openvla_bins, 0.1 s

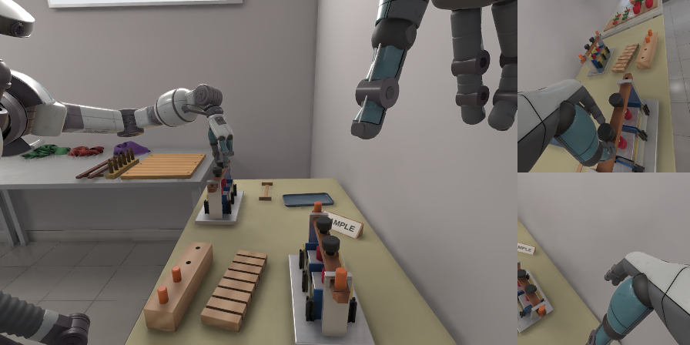R 153 -53 242, 2 95 33, 93 -14 35, 119, tips 21 -14 152, 30 130 154, 6 130 155. L -137 -43 1018, 1 94 34, -60 -27 76, 23, tips 22 -27 153, 22 -88 155, 9 -55 85. Base. Camera 461, -2 -95 -32

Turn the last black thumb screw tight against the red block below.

128 128 128 128 128 128 255 128 128 128 128 128 128 128 128 128 128 128 128 127 99 118 51 128 128 128 128 128 128 128 129 129 128 128 128
